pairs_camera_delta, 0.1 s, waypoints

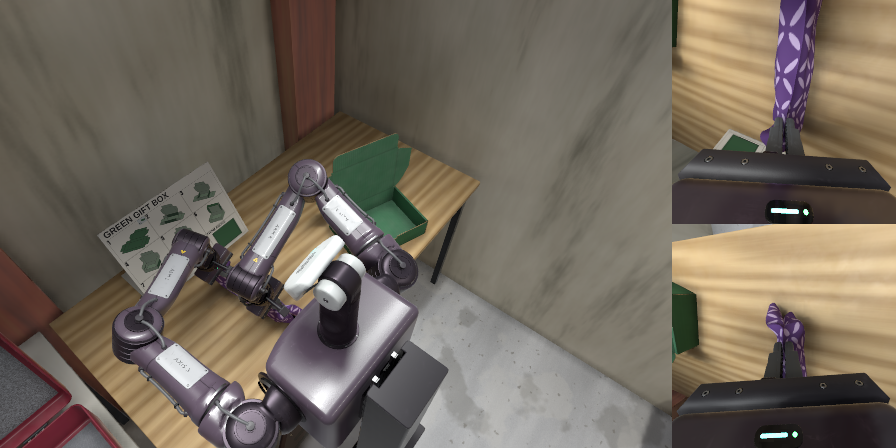R -178 239 1304, 18 38 91, -52 82 -24, 4. L -341 154 1371, 18 38 91, -52 82 -24, 4. Base. Camera 2073, 1 -64 -77

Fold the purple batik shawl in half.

R: position x=-9 y=+11 z=-2 rotation rx=-0.6 ry=+0.0 rz=+0.4 grip=+2 | L: position x=-15 y=+11 z=-3 rotation rx=-0.4 ry=-0.3 rz=+0.1 grip=+2 | base forward=+0 left=+0 turn_left=+0.0
